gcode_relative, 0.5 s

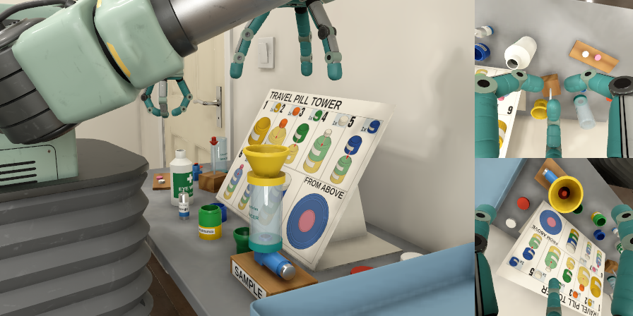R 401 -200 324, 0 0 -100, 0 100 0, 142, tips 0 -82 147, 71 41 147, -71 41 147. L 438 279 201, 0 0 -100, -46 89 0, 28, tips 0 22 133, 19 -11 133, -19 -11 133. Base. Camera -51 -686 340, 57 79 -22, 81 -59 0

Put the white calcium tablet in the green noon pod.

T1 G91 G1 X0.0 Y0.7 Z0.1
T2 G91 G1 X13.0 Y52.9 Z-93.3 A0.0 B-0.1 C0.5 S28.0
